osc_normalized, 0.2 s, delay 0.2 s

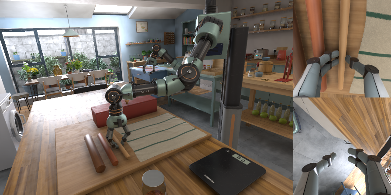R 542 -251 208, 43 0 -90, 90 0 43, 28, tips 0 -23 145, 12 22 146, -12 22 146. L 476 598 38, 3 2 -100, -73 -68 -3, 13, tips 0 15 145, 12 -15 146, -12 -15 146. Base. Camera 170 1186 463, 25 -92 -31, -97 -24 -6

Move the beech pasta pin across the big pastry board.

[0.000, 0.000, 0.000, 0.000, 0.000, 0.000, 0.56, 0.000, 0.000, 0.000, 0.000, 0.000, 0.000, 0.000, 0.000, 0.000, -0.110, -0.112, 0.073, 0.000, 0.000, 0.000, 1.00, 0.000, 0.000, 0.000, 0.000, 0.000, 0.000, 0.000, 0.000, 0.000, 0.000, 0.000, 0.000]
